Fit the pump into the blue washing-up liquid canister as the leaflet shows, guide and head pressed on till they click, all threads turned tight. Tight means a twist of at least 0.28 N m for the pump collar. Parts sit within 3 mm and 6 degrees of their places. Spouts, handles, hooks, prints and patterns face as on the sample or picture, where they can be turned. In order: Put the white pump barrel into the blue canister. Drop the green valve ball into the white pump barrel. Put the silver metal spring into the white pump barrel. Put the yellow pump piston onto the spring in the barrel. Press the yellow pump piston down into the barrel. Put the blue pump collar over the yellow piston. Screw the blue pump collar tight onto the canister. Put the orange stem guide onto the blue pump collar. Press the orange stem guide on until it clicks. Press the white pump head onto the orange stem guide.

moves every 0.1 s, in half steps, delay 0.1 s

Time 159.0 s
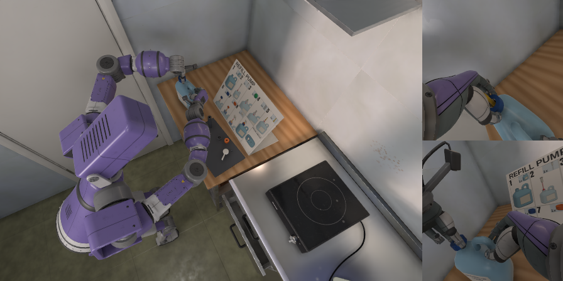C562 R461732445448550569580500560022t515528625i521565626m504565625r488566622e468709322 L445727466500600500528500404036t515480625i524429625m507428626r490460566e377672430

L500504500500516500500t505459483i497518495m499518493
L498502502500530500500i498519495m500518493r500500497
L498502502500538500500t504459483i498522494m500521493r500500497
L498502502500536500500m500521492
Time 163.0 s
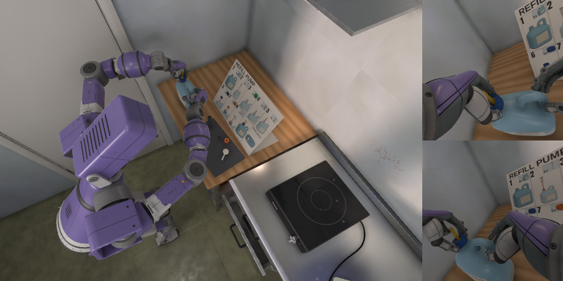C562 R461732445448550569580499560024t515526624i521565626m504565625r488566622e468709322 L445727466501600500439500420033t518476624i524428625m506429625r490457556e356679430

Lt495461483i497522493
Rt501507499 L500504498
hold
Rt501508499 Lt497472491i499516496m500514496
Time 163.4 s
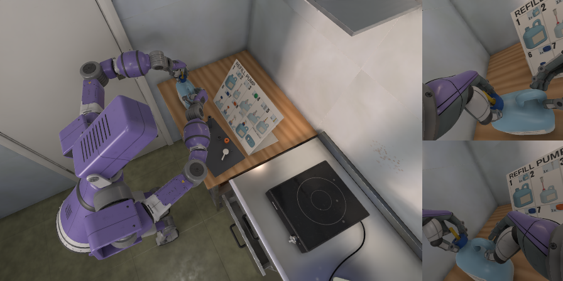C562 R461732445448550569580500560024t515526625i521565626m504565625r488566622e468709322 L445727466500600500437500422033t518476624i523428625m506429625r490457556e356680430

L498502498t498491498i500505499m500504499
Lt500501500i500499500m500499500
Rt501508498 Lt499501500i500499500
Lt499502500i500499500m500499500
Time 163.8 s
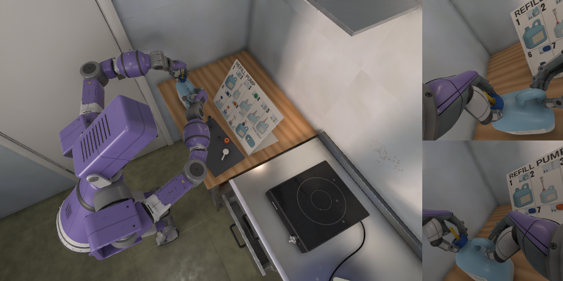C562 R461732445448550569580500560022t515528625i521565626m504565625r488566622e468709321 L445727466500600500437500423036t519477624i523426625m506427625r490457556e355680430

Lt499502500i500499500m500498500
Lt499508500i500495500m500494500r500501502
Rt500503500 Lt498508500i501492500m500492500r500501505
Rt500502500 Lt497505500i501494500m500496500r500503506
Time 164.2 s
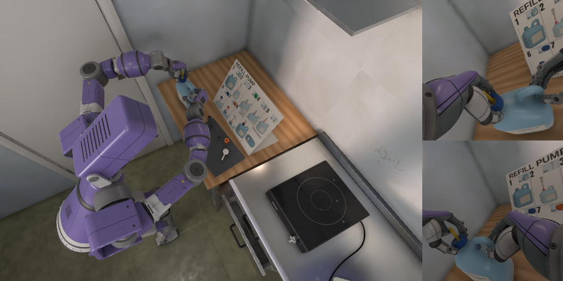C562 R461732445448550569580500560018t515532624i521565626m504565625r488566622e468709322 L445727466500600500436500423042t518481624i523423625m506424625r490458556e355680430

Rt501500500 Li500499500r500502506
Li500503500m500501500r500501505
Rt501499500 L500496502
Rt500498500 L500492500r500499502
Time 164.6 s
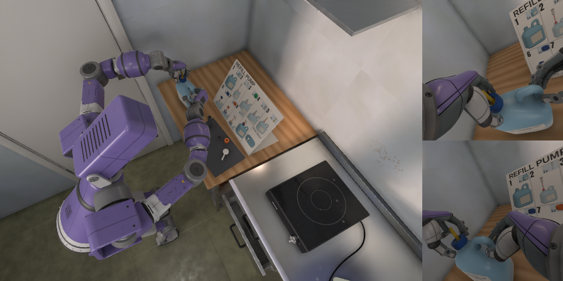C562 R461732445448550569580499560018t515532624i521565626m504565625r488566622e468709322 L445727466500600500436500423052t516486624i524418625m506420625r490460563e355680430

Rt500497500 L500484500e500490498
L500476500r500500501
L500456500
L500442500
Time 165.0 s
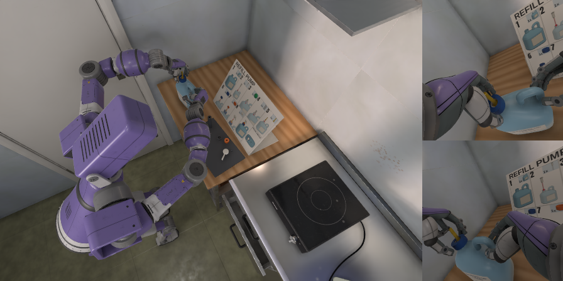C562 R461732445448550569580499560020t515530624i521565626m504565625r488566622e468708322 L445725466500600500436500423051t515486624i524420625m506420625r490459566e355678430

L500430500
L500434500
L500450500
L502468500
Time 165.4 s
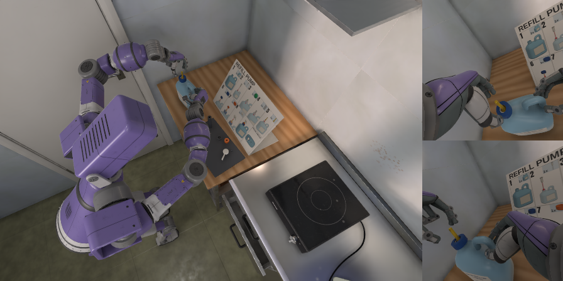C562 R461732445448550569580499560021t515529624i521565626m504565625r488566622e468708322 L445712466500600500436500423051t515486624i524420625m506420625r490460566e356676430

L500488500
L500496500
hold
hold
Rt500496500i500503499m500504500r500503500 Lt500497500i500503500m500503500
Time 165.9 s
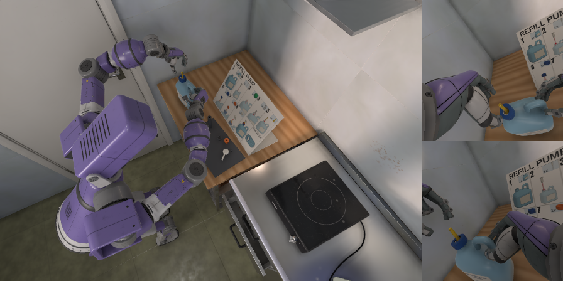C562 R461732445448550569580500560021t515529624i521565626m504565625r488566622e468708322 L445707466500600500436500423051t515486624i524420625m506420625r490460566e357675430

Rt500492500i500508499m500509500r500508500 Lt500496500i500502500m500502500
Lt500487499i500506500m500506499r500500498
Ri500505500e506492499 Lt500499500i500501500m500501500r500499500
Lt500490499i500506499m500506499r500500499
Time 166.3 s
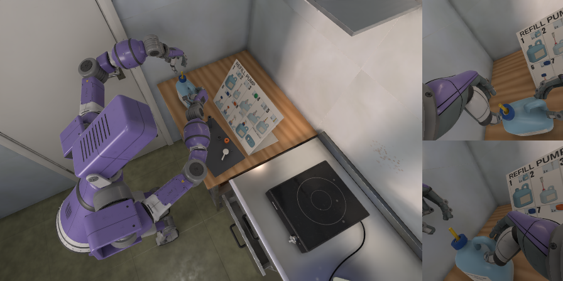C562 R461732445448550569580500560036t515522624i521573625m504573625r488573622e468708322 L445707466500600500436500423039t515478624i524425625m506424625r490460565e357675430

Lt499504500i500499500m500500501r500500501
R502498498 Li500499500
Lt500506501
R504496496 Lm500499500
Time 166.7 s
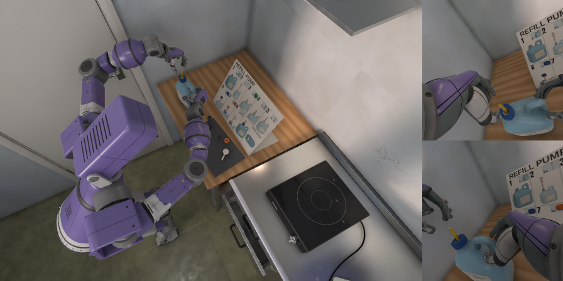C562 R461732445448550569580499560038t515521624i521573625m504574625r488574622e469707322 L445707466500600500436500423040t515480624i524425625m506425626r490460566e357675430

R507494491
R514488482 L502500498
R525480467e535484468 L507502491
R537472454500500502500e546480455 L516506478
